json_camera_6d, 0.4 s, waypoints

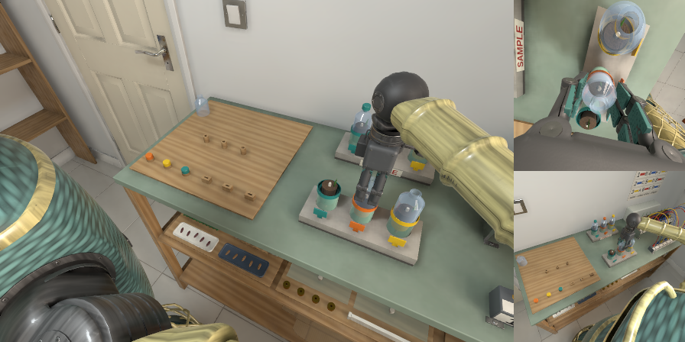R 259 38 649, 6 71 70, -47 64 -61, 49. Camera 627, -5 -71 -70
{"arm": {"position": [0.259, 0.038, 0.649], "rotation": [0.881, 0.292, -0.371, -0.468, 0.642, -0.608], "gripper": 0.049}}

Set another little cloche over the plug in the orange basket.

{"arm": {"position": [0.258, 0.040, 0.650], "rotation": [0.881, 0.292, -0.372, -0.469, 0.642, -0.607], "gripper": 0.059}}
